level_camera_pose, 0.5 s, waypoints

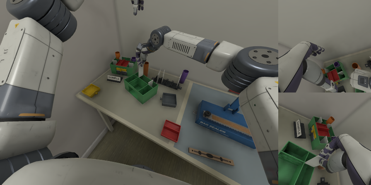R 10 353 548, -4 100 4, -62 -6 78, 0, tips 15 38 123, 23 50 125, 6 52 124, -10 42 56, -22 42 51. L -3 95 612, 0 100 0, -24 0 -97, 96, tips 15 12 123, 21 -106 124, 4 -106 125, -13 -107 122, -28 -104 102. Base. Head 14 49. Camera 534, 0 75 66, 100 0 0
R503588387496600504438494578000t500500500i500500500m500500500r500500500l500500500 L499524403500600500476500403096t500500500i500500500m500500500r500500500l500500500 B500500500 E500500

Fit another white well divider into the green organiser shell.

R502596387497600504438495578000t505532484i496483492m499485491r500500501l500500501
